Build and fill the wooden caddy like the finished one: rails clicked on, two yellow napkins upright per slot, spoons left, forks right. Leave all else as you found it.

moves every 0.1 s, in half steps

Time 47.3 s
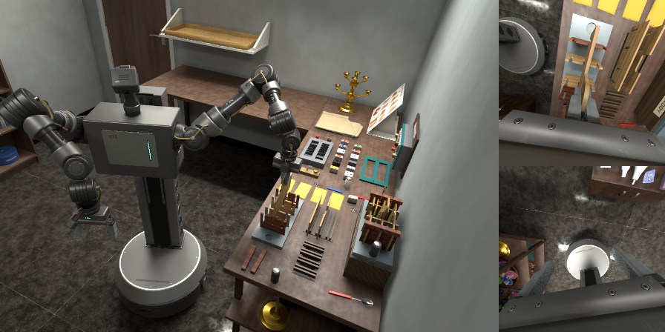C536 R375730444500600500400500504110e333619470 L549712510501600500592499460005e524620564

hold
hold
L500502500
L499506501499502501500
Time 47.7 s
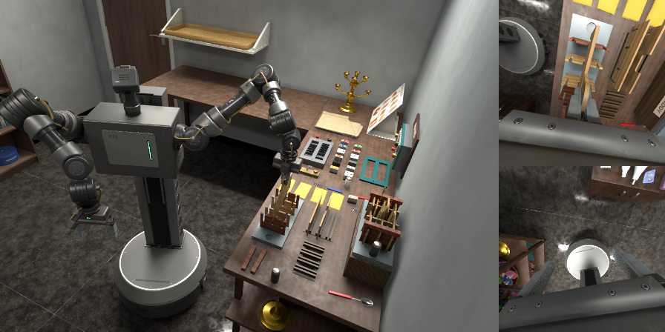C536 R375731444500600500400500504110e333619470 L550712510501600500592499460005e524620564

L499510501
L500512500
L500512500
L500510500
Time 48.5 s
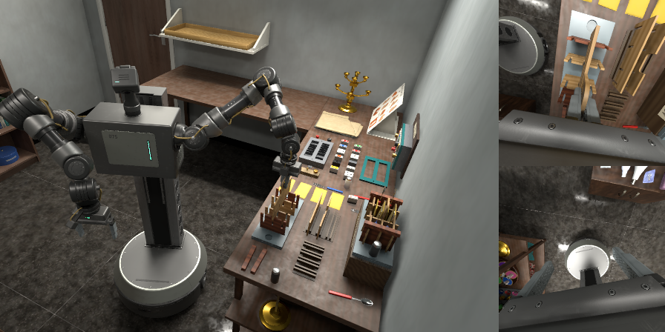C536 R375730444500600500400500504110e333619470 L549717510500600499591500459005e526623564

L500512500
L500510500501500501500
L500510500
L499510501
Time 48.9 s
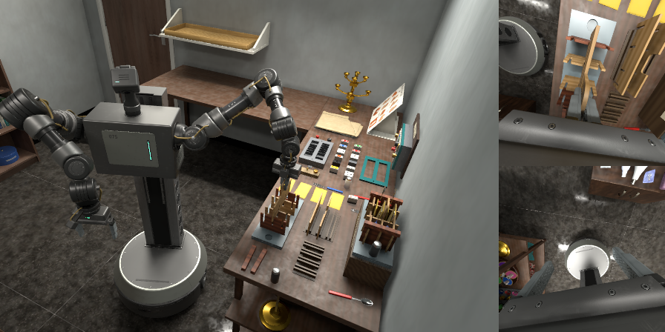C536 R375731444500600500400500504110e333619470 L550720510500600500591500459005e527624563

L499512501
L499512501
L500512500
L500512500
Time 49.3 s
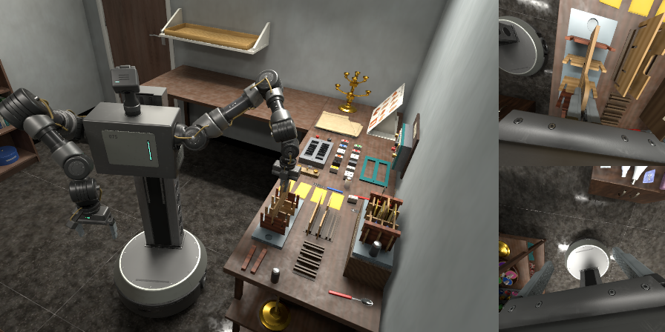C536 R375730444500600500400500504110e333619470 L550722511500600500591500459005e528626563

L499510499
L497510500
L499510501
L499512501
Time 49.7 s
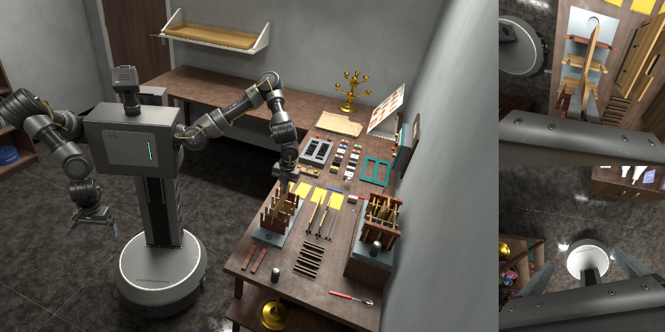C536 R375731444500600500400500504110e333619470 L550725510500600500591500459005e529627563

L500512500
L500512500
L499512501
L499510501
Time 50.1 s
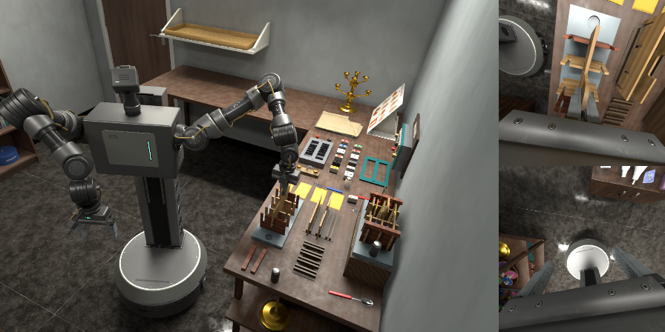C536 R376731444500600500400500504110e333619470 L550727510500600500591500459005e530628563

L500508503
L501506507
L503504509
L501506507
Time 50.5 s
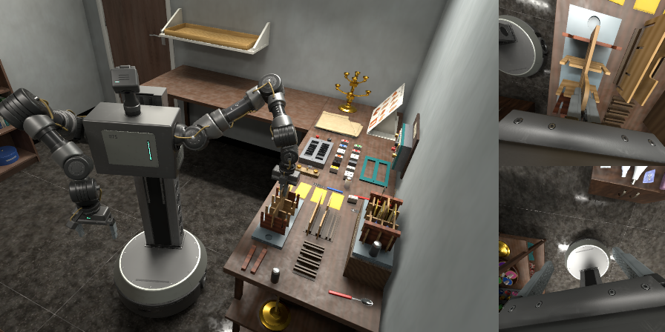C536 R375731444500600500400500504110e333619470 L550729511500600499591500459005e531629563

L501508504
L499512501
L500512500
L500512500
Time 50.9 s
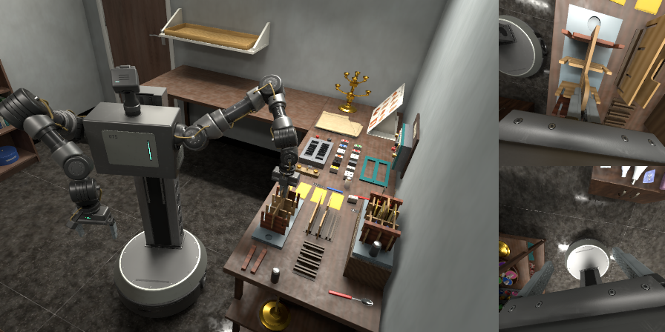C536 R376731444500600500400500504110e333619470 L550731512500600500591500459005e531630563

L500510500
L499510501
L499512501
L500512500
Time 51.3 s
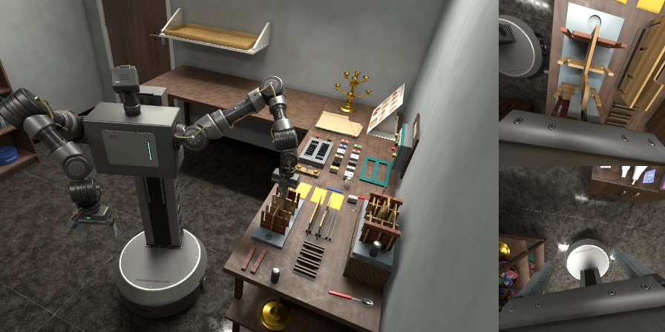C536 R375731444500600500400500504110e333619470 L550734512500600500591500459005e532632563

L499512499
L499510499
L499510501
L499510501
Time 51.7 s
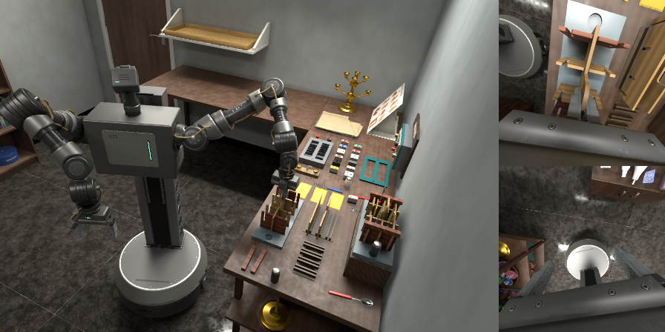C536 R375731444500600500400500504110e333619470 L550736512500600500591500459005e533633562

L500512500
L500512500
hold
L500498500
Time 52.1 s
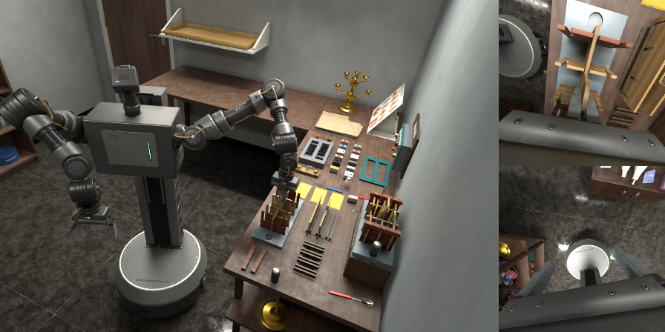C536 R375730444500600500400500504110e333619470 L550738512500600500591500459005e534634561

L500498500
hold
hold
hold
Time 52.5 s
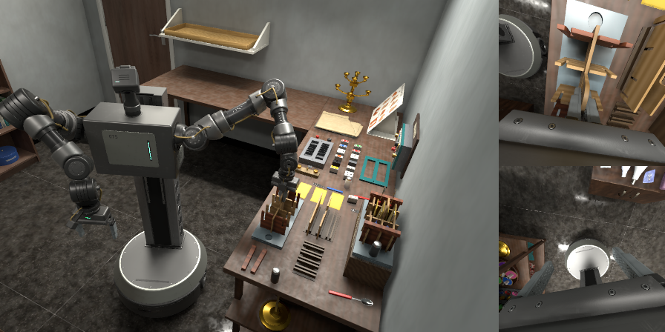C536 R376731444500600500400500504110e333619470 L550738512499600500591500459005e534634562

hold
L500500500500500500517
hold
hold
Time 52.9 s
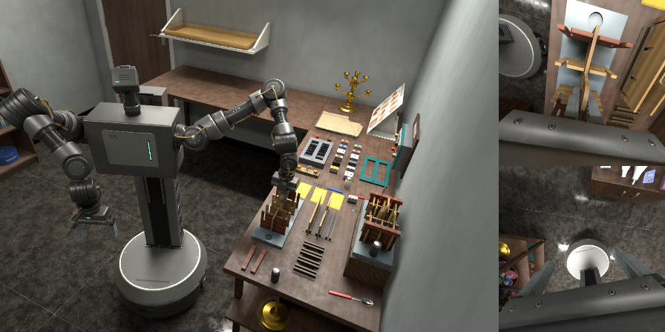C536 R375730444500600500400500504110e333619470 L550738512500600500591500459018e534634561

hold
hold
hold
L499488501
L499464501
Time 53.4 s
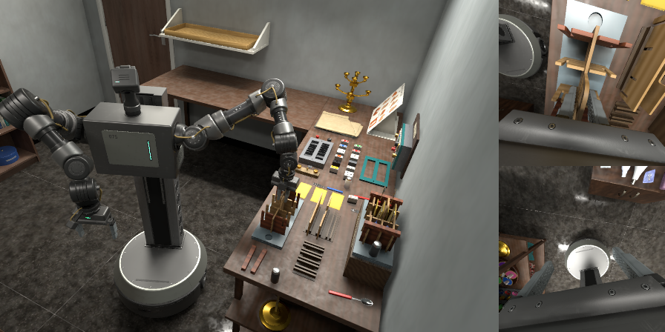C536 R376731444500600500400500504110e333619470 L550736512500600500591500459022e534634562

L501438499500500500508
L507420496
L529424487
L569454468
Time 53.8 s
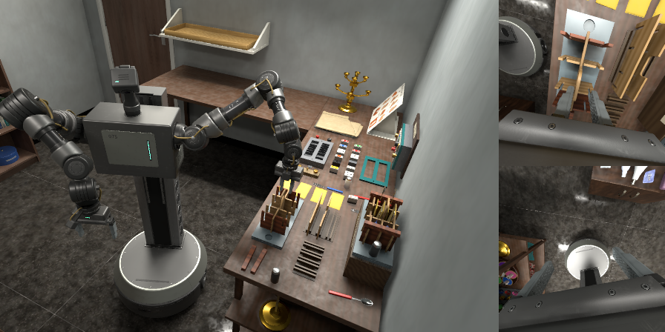C536 R375730444500600500400500504110e333619470 L554721510500600500591500459030e529626562

L603492451500498500500
L616528445
L607554450
L583576462500500497500
